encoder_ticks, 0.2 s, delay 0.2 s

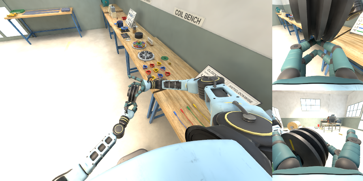R joints 58 51 -96 70 18 71 136, 503 -147 1135, 14 97 17, 99 -15 0, 112, tips 19 -94 114, 19 80 125, -19 16 129, -19 -27 130. L joints 9 11 -62 86 101 17 6, 447 -139 1017, 73 -67 -14, -68 -73 1, 0, tips 18 3 129, 19 -7 130, -19 -5 130, -19 5 130. Torso joints 903. Base. Head -22 52. Camera 128 -32 1596, 57 -23 -79, -38 -93 0
2704,2627,951,2846,2251,2858,3592,112,19,-94,114,19,80,125,-19,16,129,-19,-27,130,2154,2174,1339,3030,3197,2241,2111,0,18,3,129,19,-7,130,-19,-5,130,-19,5,130,903,0,0,2048,1796,2639

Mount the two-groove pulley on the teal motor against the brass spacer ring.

2706,2637,951,2866,2255,2844,3598,112,19,-92,115,19,80,125,-19,14,128,-19,-31,131,2152,2176,1338,3035,3198,2243,2106,0,19,-17,118,19,23,110,-19,26,109,-19,-25,110,904,94,1,2048,1796,2639
